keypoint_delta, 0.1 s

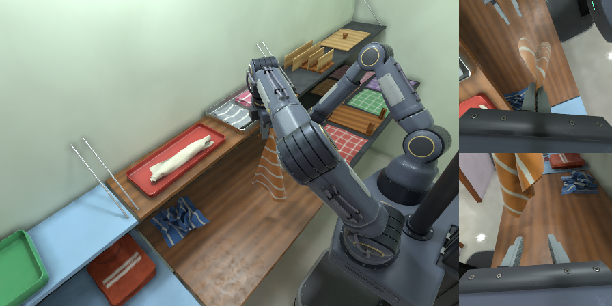R 187 818 792, -56 59 -58, -72 0 69, 44. L 61 544 653, 0 100 0, 25 0 -97, 2. Base. Camera 1013, -7 69 73, 100 10 0

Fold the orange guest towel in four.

R497503499500499499500500500 L501500500495499504503499496 B500500500
